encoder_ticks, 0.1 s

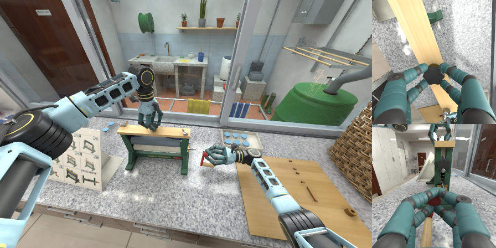R joints 23 21 -13 60 115 -84 -11, 517 -118 108, 10 100 0, 100 -10 1, 0, tips 20 3 127, 19 8 132, -19 5 129, -19 -6 129. L joints 94 25 -83 67 90 -100 -164, 572 144 264, -1 0 -100, 89 -45 -1, 20, tips 19 17 130, 19 -19 131, -19 -19 131, -19 20 131. Torso joints 843. Base. Camera 139 -1 633, 76 -1 -65, -2 -100 0
2314,2284,1897,2726,3360,1090,1928,0,20,3,127,19,8,132,-19,5,129,-19,-6,129,3118,2329,1109,2808,3074,910,178,20,19,17,130,19,-19,131,-19,-19,131,-19,20,131,843,0,0,2048

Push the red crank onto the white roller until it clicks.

2314,2285,1896,2726,3361,1090,1928,0,19,12,122,19,-18,116,-19,-14,117,-19,15,117,3115,2328,1108,2808,3074,912,123,30,18,26,130,19,-25,131,-19,-26,131,-19,27,131,843,0,0,2048
